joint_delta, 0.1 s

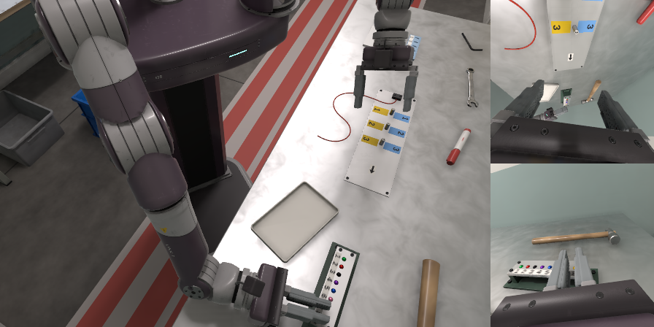R joints -4 80 46 28 -51 -66 -161, 617 9 64, 64 76 -11, 77 -64 2, 14. L joints 59 8 63 100 -97 -39 -21, 319 347 152, 56 -29 -78, 77 54 35, 94. Torso joints 790. Camera 674 -161 691, -52 25 -82, 44 90 -1

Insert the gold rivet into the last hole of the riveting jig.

R497357587588517538488533 L501500500500500500500500
